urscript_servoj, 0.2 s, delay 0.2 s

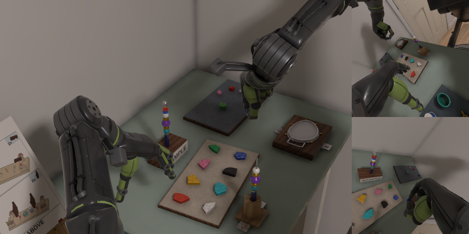R joints 130 40 -114 128 90 -102 135, 391 -209 186, 1 0 -100, 57 -82 0, 4, tips 18 31 107, 19 55 108, 7 45 64, -10 41 58, -21 41 52. L joints 85 24 -73 71 116 -89 -66, 495 54 137, -2 0 -100, 42 91 -1, 96, tips 15 12 123, 21 -106 124, 4 -106 125, -13 -107 122, -28 -104 102. Torso joints 333. Base. Camera 65 609 789, 44 -69 -57, -86 -52 -3
servoj([2.2655, 0.6902, -1.9866, 2.2385, 1.5634, -1.7715, 2.3585]) # right
rq_move(245) # right
set_thumb([0.018, 0.031, 0.107]) # right
set_index([0.019, 0.055, 0.108]) # right
set_middle([0.007, 0.045, 0.064]) # right
set_ring([-0.010, 0.041, 0.058]) # right
set_little([-0.021, 0.041, 0.052]) # right
servoj([1.4875, 0.4219, -1.2767, 1.2340, 2.0237, -1.5510, -1.1522]) # left
rq_move(0) # left
set_thumb([0.015, 0.012, 0.123]) # left
set_index([0.021, -0.106, 0.124]) # left
set_middle([0.004, -0.106, 0.125]) # left
set_ring([-0.013, -0.107, 0.122]) # left
set_little([-0.028, -0.104, 0.102]) # left
set_torso([0.333])
set_base([0.000, 0.000, 0.0000])

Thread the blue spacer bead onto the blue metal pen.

servoj([2.3223, 0.3856, -1.9157, 2.2667, 1.8093, -1.7085, 2.6501]) # right
rq_move(255) # right
set_thumb([0.018, 0.032, 0.105]) # right
set_index([0.020, 0.051, 0.106]) # right
set_middle([0.007, 0.044, 0.064]) # right
set_ring([-0.010, 0.042, 0.058]) # right
set_little([-0.021, 0.042, 0.052]) # right
set_base([0.000, 0.000, 0.0002])
